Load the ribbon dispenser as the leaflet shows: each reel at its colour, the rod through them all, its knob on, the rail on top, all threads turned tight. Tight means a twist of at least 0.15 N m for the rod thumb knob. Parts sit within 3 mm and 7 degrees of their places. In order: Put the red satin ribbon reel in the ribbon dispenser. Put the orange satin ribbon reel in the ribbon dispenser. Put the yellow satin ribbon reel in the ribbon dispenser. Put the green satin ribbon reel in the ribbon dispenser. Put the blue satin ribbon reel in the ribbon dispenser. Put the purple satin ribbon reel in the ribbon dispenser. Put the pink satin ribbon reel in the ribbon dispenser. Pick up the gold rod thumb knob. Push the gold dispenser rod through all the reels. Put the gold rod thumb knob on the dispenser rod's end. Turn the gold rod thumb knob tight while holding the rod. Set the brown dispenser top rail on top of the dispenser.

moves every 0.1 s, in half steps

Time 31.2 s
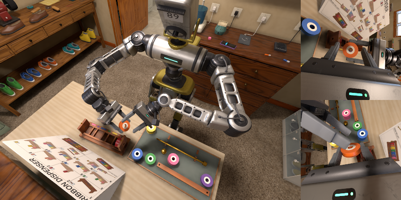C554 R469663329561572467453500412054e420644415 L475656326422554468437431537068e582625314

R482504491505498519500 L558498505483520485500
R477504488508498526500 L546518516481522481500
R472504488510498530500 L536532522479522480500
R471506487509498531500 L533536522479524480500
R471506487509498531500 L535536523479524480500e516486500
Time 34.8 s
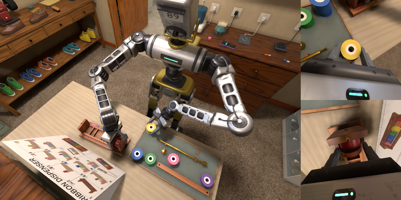C554 R452692322496599490461489408069e430638395 L500695341439576476463500593055e587627314

hold
R500496500 L500494500
R500474500 L500472500
R500448500 L498446499
R502424501501500498500 L491426495504494505500e508450495
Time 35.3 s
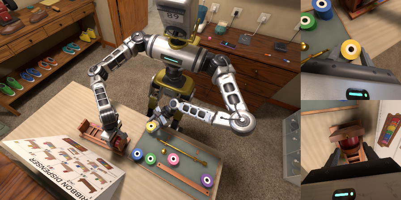C554 R452687322496599490462489408069e429636395 L500689341439576476463500593055e588623314

R502412504499500495500 L482420491512486512500e505454499
R504416509494502482500 L472434488517482515500
R506430518492502474500 L467454485520480517500
R508448521491502469500 L465472481519478519500
R511458521489502468500 L466480482519476519500
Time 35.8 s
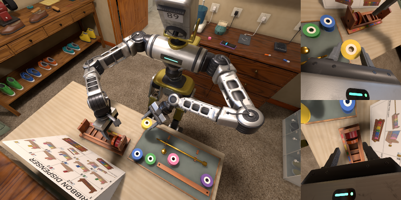C554 R454667325513598484459491409069e424631400 L492674337433571476449481584055e589618314

R511466521490502466500 L465486484521476520500
R509470520490502466500 L465486484521478520500
R507470519489502468500 L466488482519478519500e490522501
R509468520489502468500 L466488482519478519500e488516500
R508468521491502469500 L466486482521478520500e486524503
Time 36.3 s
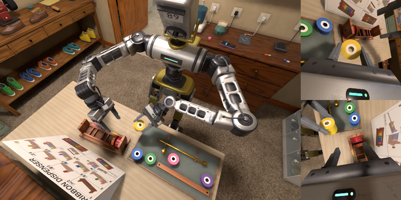C554 R456658331541588474455495411069e418634411 L483670333427563474439456566055e587624314

R509470520491502469500 L468486480522478518500e488530504
R518478516489502468500 L468488483520478517500e486530503
R527492509491500469500 L468488483519478519500e484526504
R539520493494500480500 L465484484519478519500e479522504
R550544479496500491500 L463480487517480518500
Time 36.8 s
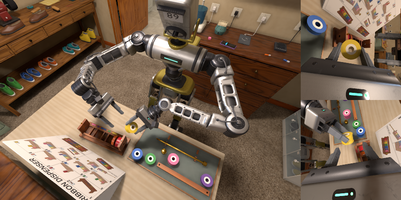C554 R461654334561572467453500412069e417640418 L475667328423556470436437544055e582631315

R544546478499500497500 L468478495512486512500
R530532485 L475476503506492506500
R516518493 L483480509
R508510495 L491490504
R504506498 L495494501
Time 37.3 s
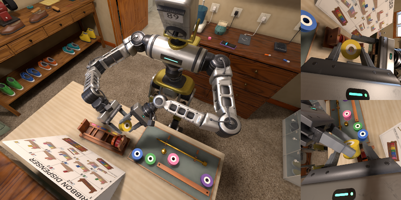C554 R470663330562571467453500412069e420644415 L468662328422553467438429533055e576632316

hold
hold
R500500500
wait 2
R500500500500500500476
hold
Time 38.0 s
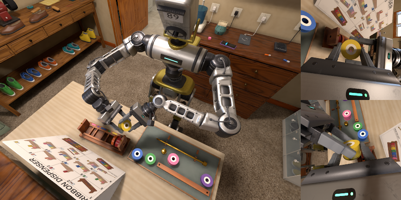C554 R470663329562571467453500412055e420645415 L468661328422553467438429534055e576632316

hold
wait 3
L500500500500500500513
hold
hold
hold
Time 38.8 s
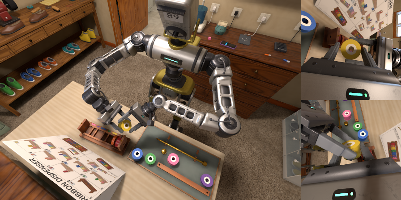C554 R470663329562571467453500412055e420645415 L468661328422553467438429534068e576632316

L509490496
L526472488
R494500499502500504500 L543466475498504496500e549462492
R485502498504500512500 L556476466490510489500e565450493
R475504494506498520500 L555496463483516485500
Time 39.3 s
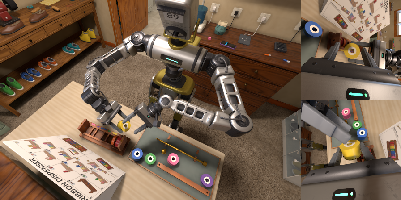C554 R468663329560574468453500412055e420643414 L476656323423555468437433538068e586625314

R466504494507498527500 L546520467481518481500
R460504492509498531500 L538536469479520480500
R457504493511498532500 L534538471479520480500
R459504491511498532500 L534540471479520480500
R460504492511498532500 L534540471479520480500
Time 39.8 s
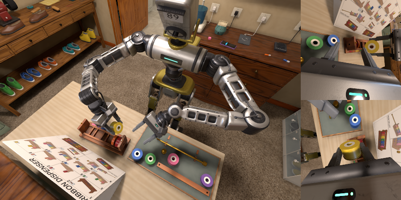C554 R459665328540588475455495411055e420636408 L486663316427561470435451559068e596621315

R457506493510498534500 L534540471480520479500e524480503
R457510493510498534500 L534538471480520479500e517480503
R457522493509498531500e511492478 L534538471479520480500e518484501
R459540494509498531500e511504481 L534540471479520480500
R467558496509500524500 L533538469479520480500
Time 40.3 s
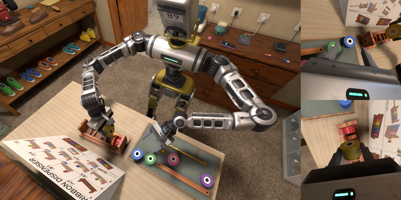C554 R447670326509599486460490409055e423632401 L496674307434569471443479579068e601617316

R482572499503500514500 L534538471479520480500
R493574500 L531534476483518482500
R497556501 L523526481487512487500
R500532500 L514516488492508490500
R500518500 L509510494494504494500
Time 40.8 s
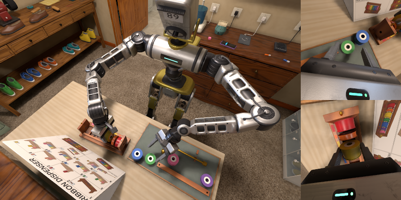C554 R444685325503599487460490409055e424637402 L503682302440574470453497588068e603616317

R500510500 L505504496497502498500
hold
R500502500
hold
hold
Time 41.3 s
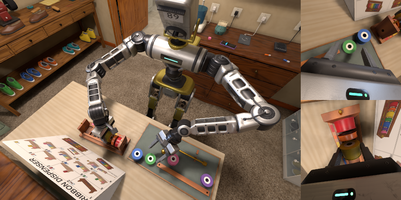C554 R444687325503599487460489409055e424638402 L504683301440574469454500589068e604616317

hold
R500504500 L487516494
R500508500 L475534487
R499512502 L475546487501502498500e463520492
R497512501 L482548491e471520494
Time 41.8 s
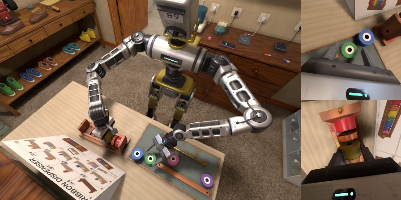C554 R444689325503599487460490409055e424638402 L499690299441575470454500589068e598619315

R499512502502500504500 L491540495e485524498
R500512500504500509500 L498530499e493522500
R501512498504500512500 L500518500e497512501
R501512498504500509500 L500512500e497510501
R500508500503500507500 Le500504500
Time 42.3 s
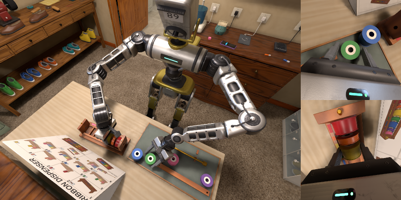C554 R444692325496599490461490408055e426639400 L498696298441575470455500589068e596624315

R500502500 L500502500
hold
hold
R500500500500500500515 L499500502500500500478
hold
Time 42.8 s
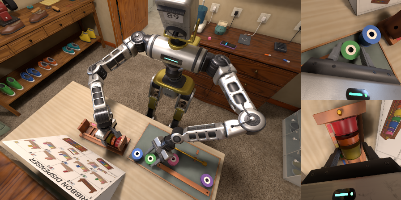C554 R444692325495599491461490408070e426639400 L498696298441575470455500589055e596624315

hold
hold
R500496500 L500494500
R502472501 L500470500
R502442501499500497500 L500440500501498503500e512464500
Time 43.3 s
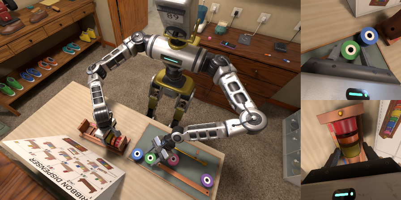C554 R444690325495599491461490408070e426638399 L498694298441575470455500589055e596622315

R503414499499500495500 L489418507506492506500e508454498
R504402500496500488500e494478499 L476414516512488512500e502462501
R510416503492502479500e485476514 L465432523517482518500e494484499
R514436504491502469500 L459456525521478520500
R515450502490502466500 L456474527523478521500
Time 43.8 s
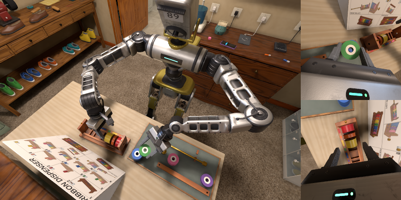C554 R446668326510598485459491409070e423631402 L492675303436571470444484581055e596616315

R517460503490502463500 L458480526522478522500
R517464503490502463500 L458482526522478522500
R516464505488502465500 L458484526522478522500
R514466504488502465500 L456484527522478522500e475532499
R517468503488502465500 L458484526522478522500e474532501
